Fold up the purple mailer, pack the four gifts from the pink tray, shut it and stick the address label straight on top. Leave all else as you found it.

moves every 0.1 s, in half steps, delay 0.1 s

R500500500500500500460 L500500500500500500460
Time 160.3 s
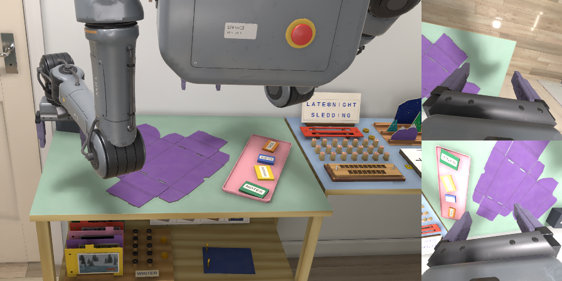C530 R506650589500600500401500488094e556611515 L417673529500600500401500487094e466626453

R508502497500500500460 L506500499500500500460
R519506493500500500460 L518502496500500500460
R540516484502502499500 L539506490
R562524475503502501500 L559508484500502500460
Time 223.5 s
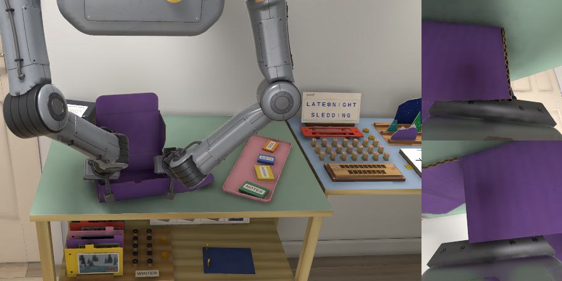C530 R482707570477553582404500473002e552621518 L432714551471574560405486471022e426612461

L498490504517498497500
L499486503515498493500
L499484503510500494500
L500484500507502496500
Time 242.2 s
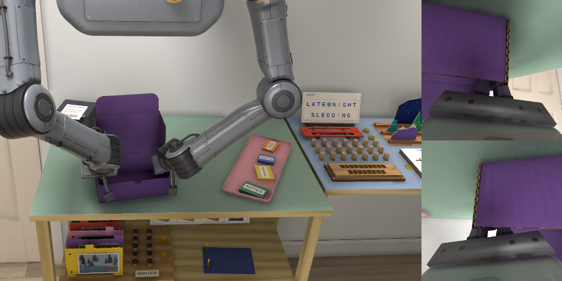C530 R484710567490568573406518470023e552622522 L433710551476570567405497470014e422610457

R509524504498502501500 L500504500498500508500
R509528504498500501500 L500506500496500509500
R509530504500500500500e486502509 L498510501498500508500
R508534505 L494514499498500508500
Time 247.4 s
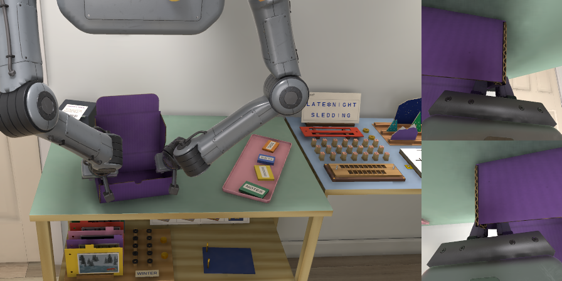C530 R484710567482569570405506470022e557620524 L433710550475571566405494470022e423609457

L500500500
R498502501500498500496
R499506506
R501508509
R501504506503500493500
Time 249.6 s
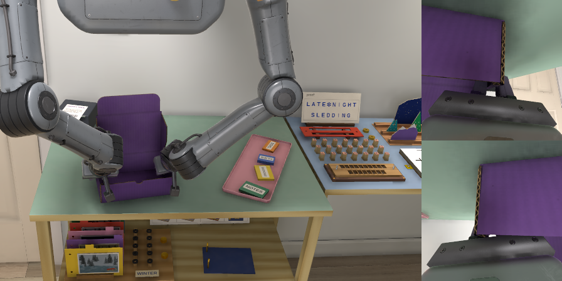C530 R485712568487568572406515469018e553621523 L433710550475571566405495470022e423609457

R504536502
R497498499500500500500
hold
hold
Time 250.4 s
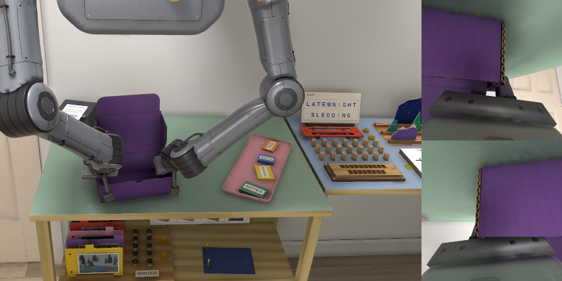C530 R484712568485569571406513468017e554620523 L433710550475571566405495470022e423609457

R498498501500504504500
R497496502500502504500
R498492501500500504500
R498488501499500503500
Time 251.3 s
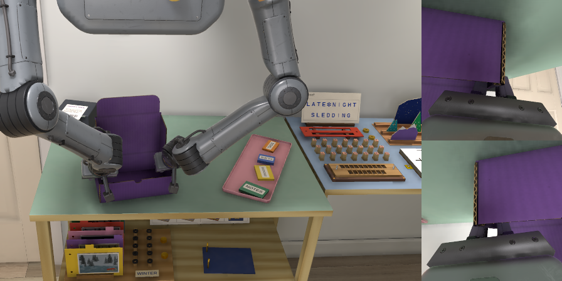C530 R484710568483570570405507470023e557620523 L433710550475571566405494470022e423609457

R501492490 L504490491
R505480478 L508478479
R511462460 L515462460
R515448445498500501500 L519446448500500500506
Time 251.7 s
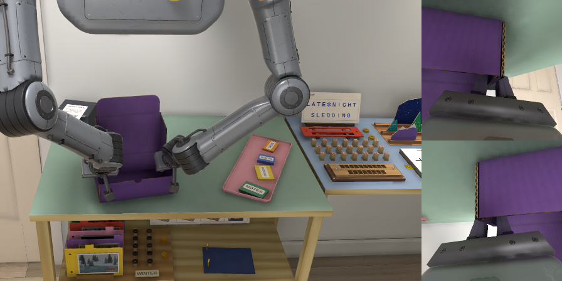C530 R484707566483570570405507470023e558619522 L434708548475571566405495470022e423607455

R520448445496500500500e534480483 L513442445495500496500
R525456456489500497500e536480494 L498448452490502492500
R529474479481502496500 L480462468486504485500
R535490492471502495500 L467472478480504479500
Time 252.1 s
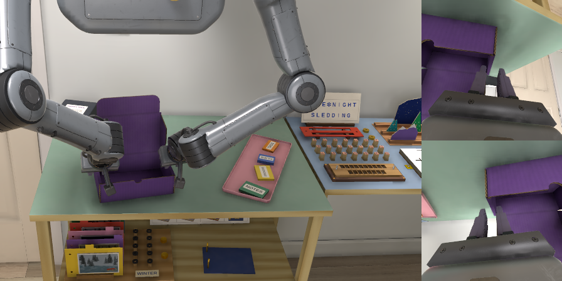C530 R488696554483573566405506469023e566615519 L436696537478574563405496471028e420598443

R539498502468500494500 L459476483476504477500
R539500506465500493500 L457476484475506478500
R539500502465500493500 L457478484475506478500
R539500502465502493500 L461480487477504479500
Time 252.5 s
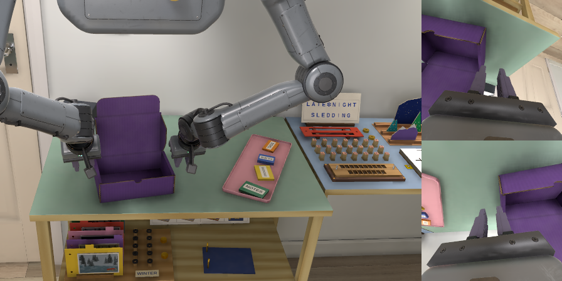C530 R497695554487587547405503469023e577609524 L428690532493586550404507474028e406592437

R541500505467502492500 L472484489483504485500
R544500510471502495540 L483490492489502490500
R557502516476504496540
R570506522483506496540e543452508 L499500498499500498500
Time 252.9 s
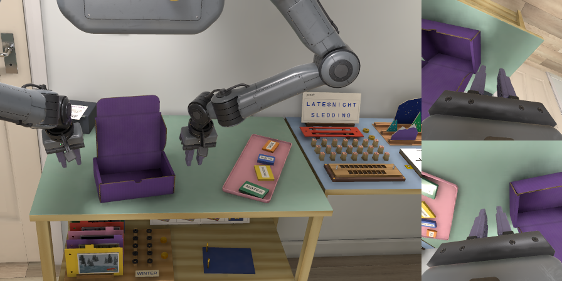C530 R507695556493597523405500470023e590598531 L421686530505592538405516474028e393589436

R579510531490508499540
R584512539496508500540
R588514539497510499537
R588514542498510501500
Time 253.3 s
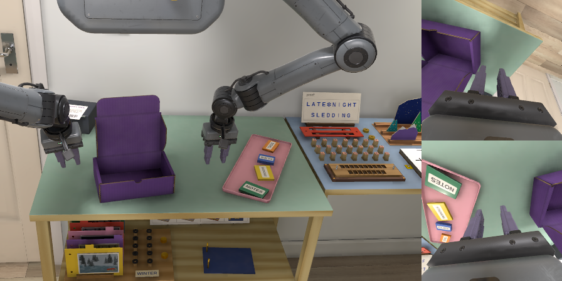C530 R525697563495598517403500476053e598587533 L421686530506593538405516475028e393588436

R587514545498510501500
R590512545500510500500
R589514543500510500500
R585514541500510500500
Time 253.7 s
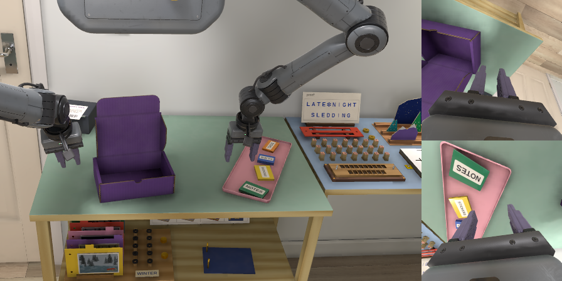C530 R545700573496598517401499484068e603579538 L421686530506592538405516475028e393588436

R574516539500508500500
R565522532500508500500
R544528522
R524530511500502500500
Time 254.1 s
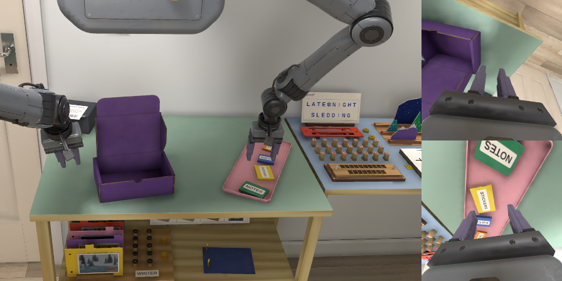C530 R561705581497598517400499490068e603578539 L421686530506592538405516475028e393588436

R508524505
R502516503e493512504
R501508502
hold
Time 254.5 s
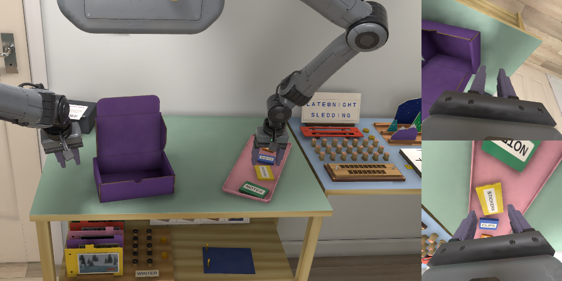C530 R563709582497598517400499490068e602580540 L421686530506592538405516474028e393588436

hold
R499500498
hold
hold
R500506500
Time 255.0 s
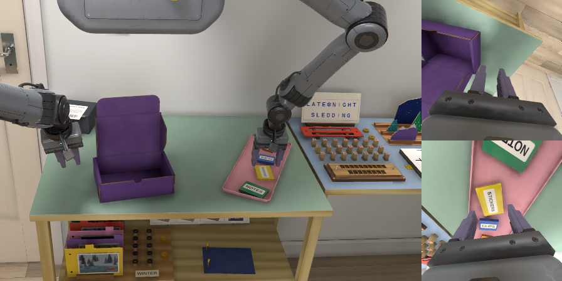C530 R563709582497598517400499490068e602580539 L421686530506592538405516474028e393588436

R499514498
R497524495
R497530495500500500497
R499526494
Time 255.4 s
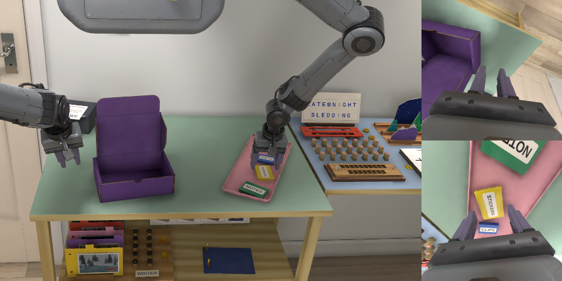C530 R562714581497598517400499491068e600584538 L421686530506593538405516474028e393589436

R501518497
hold
R500502500500500500497
hold
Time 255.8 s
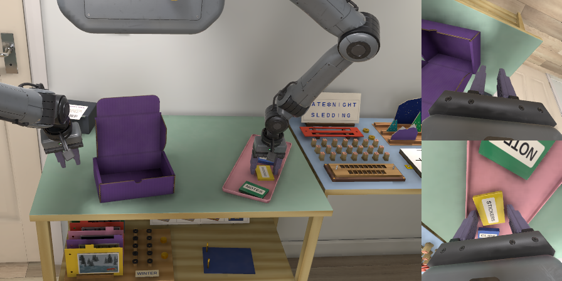C530 R562717581497598517400499490062e598586538 L421686530506592538405516474028e393588436

R500500500500500500497
hold
R500500500500500500497
hold
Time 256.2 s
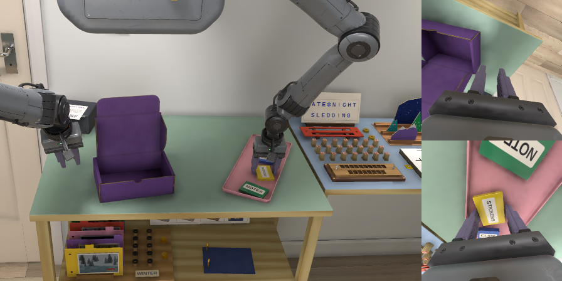C530 R562717581497598517400499490056e598586538 L421686530506592538405516474028e393588436

R500500500500500500497
hold
R500500500500500500497
R500498500
R500492500
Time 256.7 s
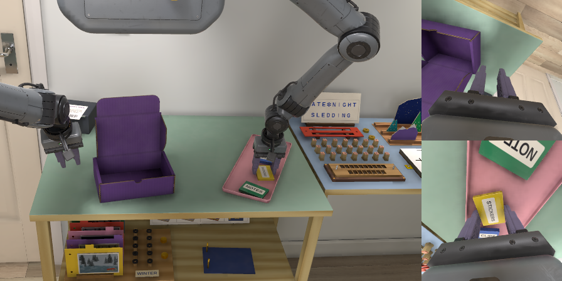C530 R562717581497598517400499490053e598586538 L421686530506592538405516474028e393588436

R498482501500500500496
R492468495500500500509
R481458488500498500500
R457462477500494500500
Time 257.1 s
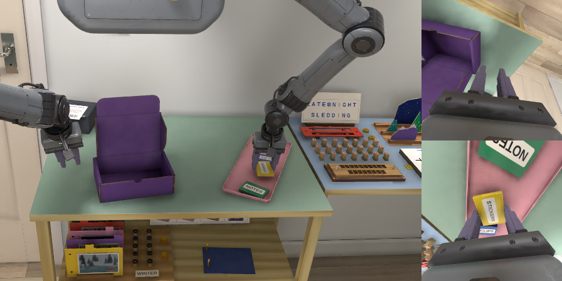C530 R560710580497598517401499490052e601581538 L421686530506592538405516475028e393588436

R433468469500492500500
R418474459500490500500
R412476458500490500500
R411478459500490500500
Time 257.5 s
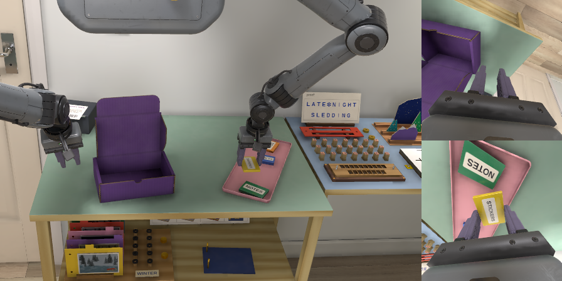C530 R543703571496598517401499483053e601583536 L421686530506593538405516474028e393589436

R410478458500490500500
R411478457500490500500e480532487
R411478457500490500500e476536489
R411478459500490500500
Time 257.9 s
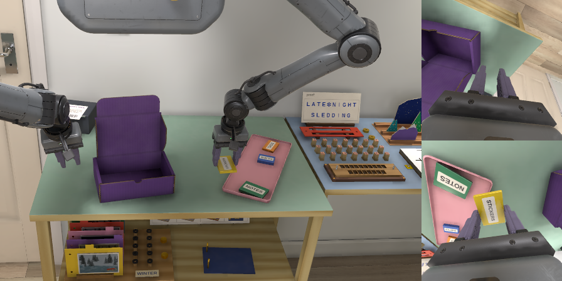C530 R524699562495598517403499475053e596590532 L421686530506592538405516474028e393589436

R408478459500490500500
R407482461500492500500
R408488466500494500500
R405494470
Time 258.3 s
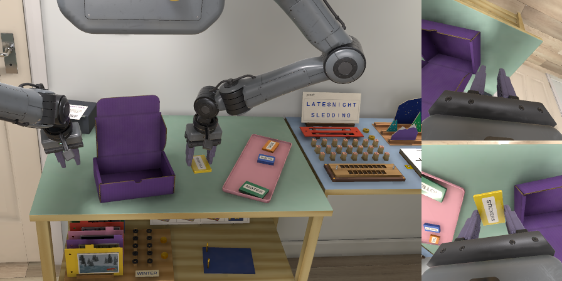C530 R506695554494599516405499470053e590598530 L421686530506593538405516474028e393589436

R405498472
R404500475
R405502480
R407506495
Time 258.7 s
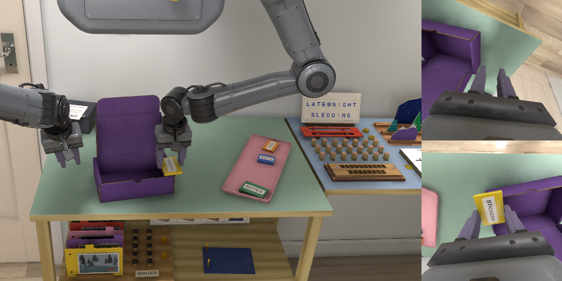C530 R482695548494599516405500469053e569614536 L421686530506593538405516474028e393589436

R413514512
R425524531
R437530542
R454536536501500502500
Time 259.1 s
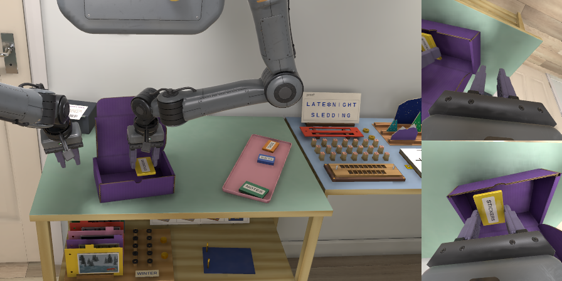C530 R465699553495599516405500469053e553621534 L421686530506593538405516474028e393589436

R473542524
R490546511
R498546504
R500546500
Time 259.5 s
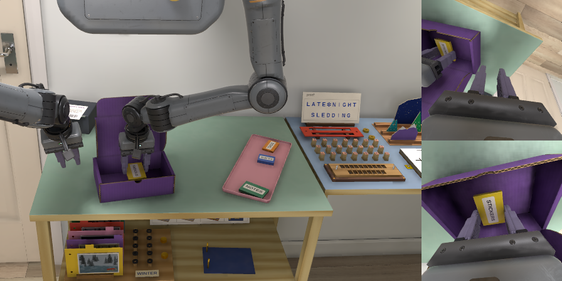C530 R461708557494598517405499469053e547623532 L421686530506593538405516474028e393589436

R499542498500500500514
R500530500
R500518500
R502508499
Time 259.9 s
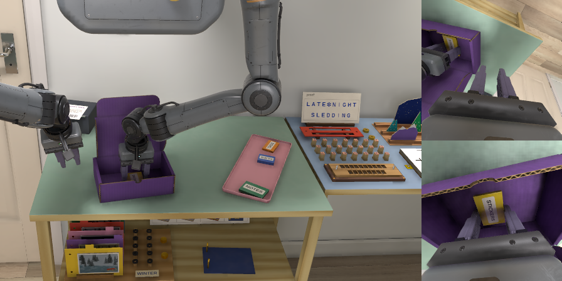C530 R461716557494598517405499469053e543624530 L421686530506592538405516474028e393589436

R502506499
hold
hold
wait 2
R500488500
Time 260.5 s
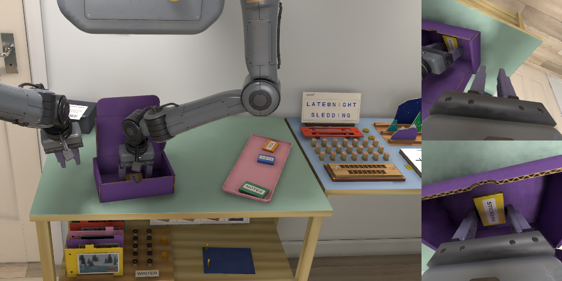C530 R461717557494598517405499469067e543624529 L421686530506592538405516474028e393589436

R500472500
R503454498e524494516
R507440493
R522438482
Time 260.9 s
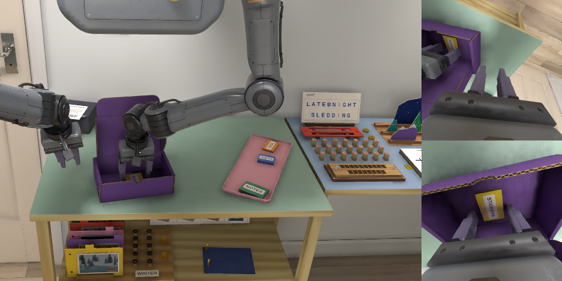C530 R461709556494598517405499469067e548622532 L421686530506593538405516475028e393588436

R536444468
R558456461
R574470463
R586482479
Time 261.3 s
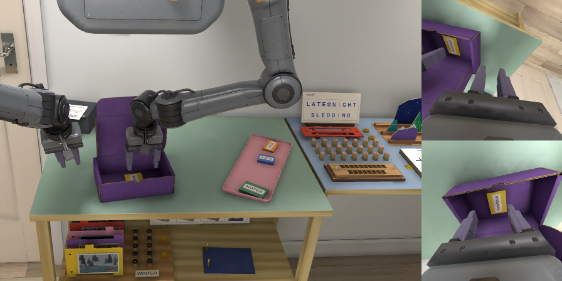C530 R469699550494598517405499469067e557619535 L421686530506592538405516475028e393589436

R592490499
R597496515
R598500521e581444471
R597502522500502500500e573444478
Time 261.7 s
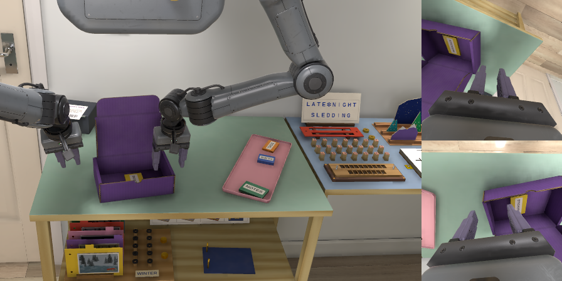C530 R489696549494598517405499469067e575610532 L421686530506592538405516475028e393589436

R592502522500508500520e562446482
R585504515500516500500
R578508508500524500500
R571510500500530500500
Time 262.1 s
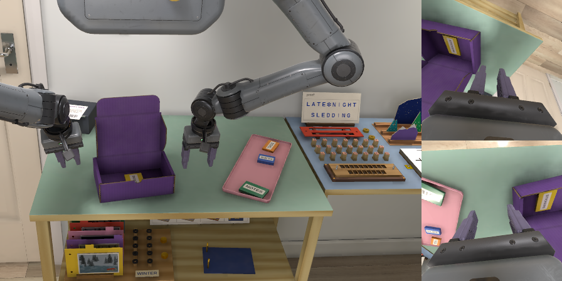C530 R511696554495598517403499478071e591596527 L421686530506592538405516475028e393589436

R568510495500536500500
R568510495500538500500
R568512495500536500500
R565512495500536500500
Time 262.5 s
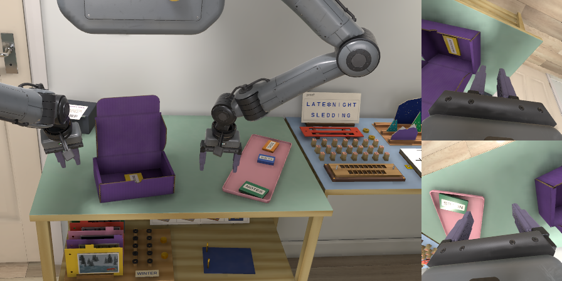C530 R527699553500598518400499505087e597589524 L421686530506593538405516475028e393589436

R567510494499536498500
R568510495499536498500
R566512496500536500500e516472499
R558516494500532500500e512480500
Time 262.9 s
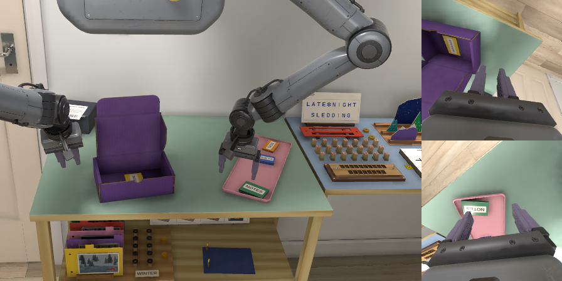C530 R540701552504599517404499529087e600584523 L421686530506592538405516475028e393589436

R549518495500528500500e505490497
R533526496500520500500
R521530499500510500500
R507524500500504500500
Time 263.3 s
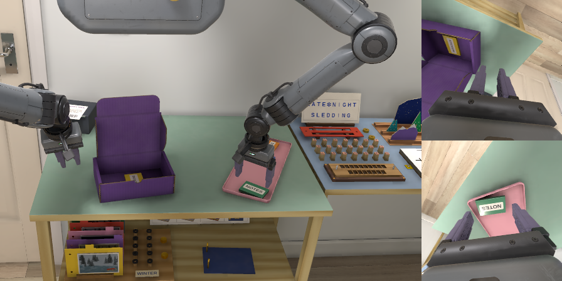C530 R551706551508599515413499549087e600583521 L421686530506592538405516475028e393589436

R501516502
hold
R499502498
hold
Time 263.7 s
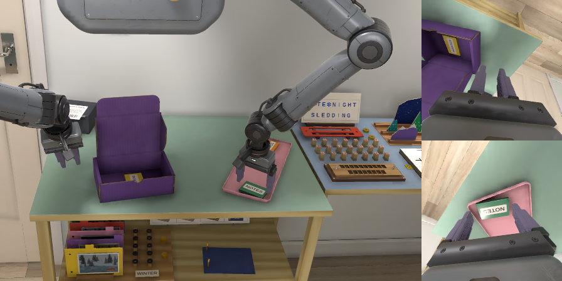C530 R552709551508599515413499550087e599584521 L421686530506593538405516474028e393589436

hold
R500506500
R498514501500498500500
R497524502
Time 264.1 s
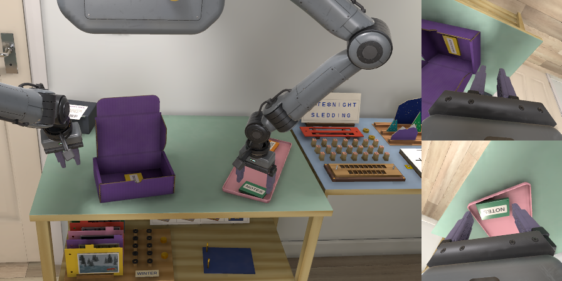C530 R552710551508599515413499550087e598585520 L421686530506592538405516474028e393589436

R497530502500496500497
R499526503500496500496
R499518503
hold
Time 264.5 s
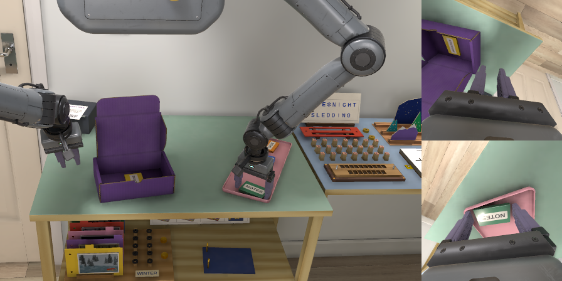C530 R551716551508599515412499548087e596589519 L421686530506593538405516474028e393589436

R500502500500500500497
hold
R500500500500500500497
hold
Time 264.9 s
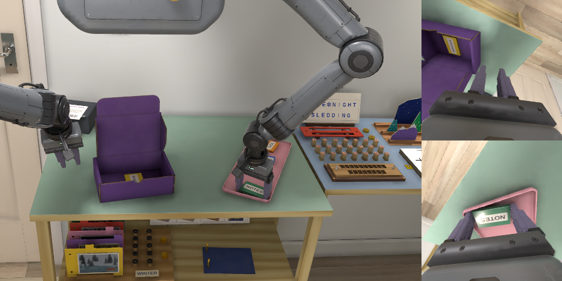C530 R551717551507599515412499548079e595589519 L421686530506592538405516474028e393589436

hold
R500492500500500500496
R500482500500500500509
R496468500500496500500
R487458501500492500500
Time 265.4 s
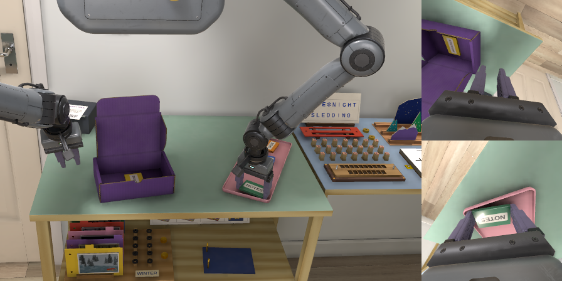C530 R551715551507599515412499548079e596588520 L421686530506592538405516474028e393589436

R471462502500484500500
R453470504500476500500
R439474505500468500500
R437478504500466500500e491516515
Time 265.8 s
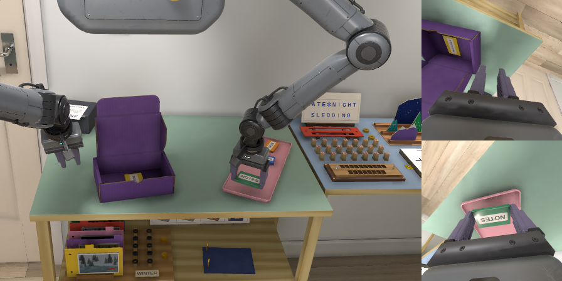C530 R543706552505599516406499534079e598586522 L421686530506592538405516475028e393589436

R435480505502466499500e489520516
R432478505500464500500
R434478504500464500500
R437480504500466500500
